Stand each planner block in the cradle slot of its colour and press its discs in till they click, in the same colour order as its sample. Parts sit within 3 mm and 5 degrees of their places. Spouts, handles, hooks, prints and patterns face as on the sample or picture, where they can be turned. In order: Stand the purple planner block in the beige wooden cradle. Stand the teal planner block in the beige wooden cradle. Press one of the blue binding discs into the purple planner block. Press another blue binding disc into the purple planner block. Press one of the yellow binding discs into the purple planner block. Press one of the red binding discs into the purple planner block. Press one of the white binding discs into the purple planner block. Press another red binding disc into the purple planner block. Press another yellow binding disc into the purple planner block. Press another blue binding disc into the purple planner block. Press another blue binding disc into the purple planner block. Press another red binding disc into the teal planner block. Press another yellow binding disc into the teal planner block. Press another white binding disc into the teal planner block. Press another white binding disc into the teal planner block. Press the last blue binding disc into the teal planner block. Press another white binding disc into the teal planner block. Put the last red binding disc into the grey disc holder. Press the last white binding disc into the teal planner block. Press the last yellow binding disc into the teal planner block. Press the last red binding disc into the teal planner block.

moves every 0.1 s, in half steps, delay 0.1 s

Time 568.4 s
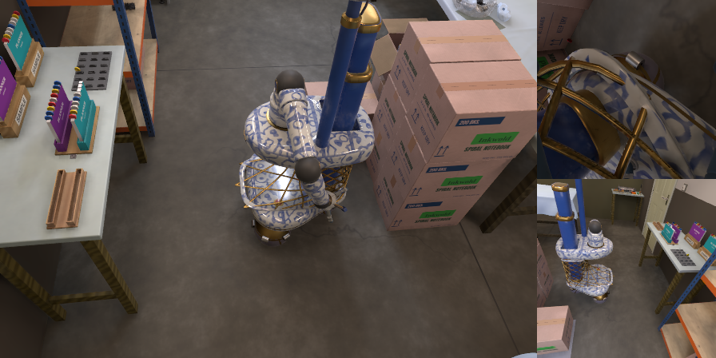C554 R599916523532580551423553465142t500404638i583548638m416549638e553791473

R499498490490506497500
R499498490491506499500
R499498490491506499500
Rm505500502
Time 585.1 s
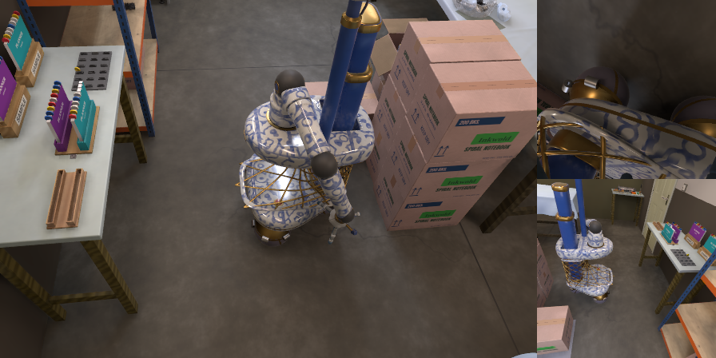C554 R604919498505591542403515479142t500391627i593554631m404555629e567788477

Re473516494
R498502499501500503500e474518497
R496512502502500508500e492524507
R492520509504502514500
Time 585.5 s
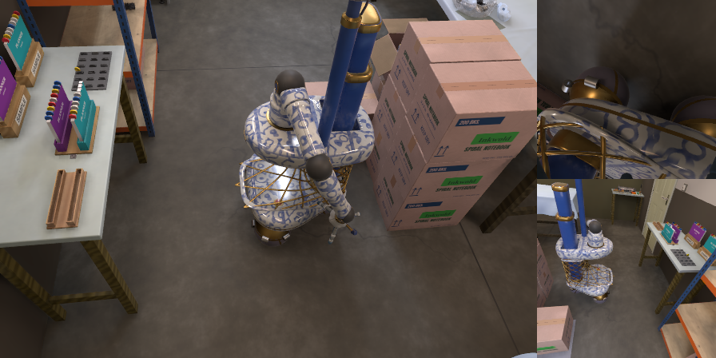C554 R604919498504591542403515479142t500391627i593554631m404555629e562791476

R491522511503504515500
R491522511503504515500
R490522513504502514500
R491520516505502512500e506528517
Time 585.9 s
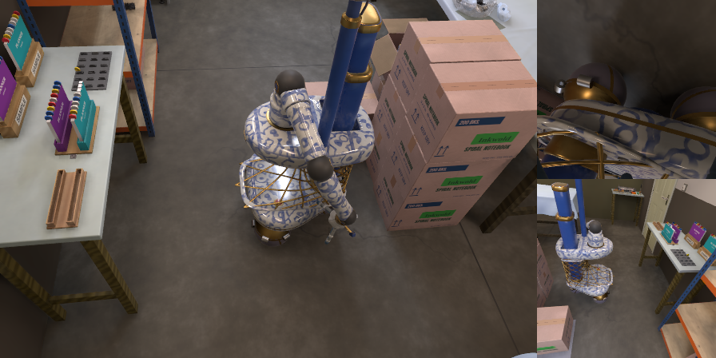C554 R602924501496589545402505481142t500391627i593554631m404555629e565796479

R491514520502502508500e503520511
R490512522e497510505
R488510525502500501500e498506503
R489510524e501508503
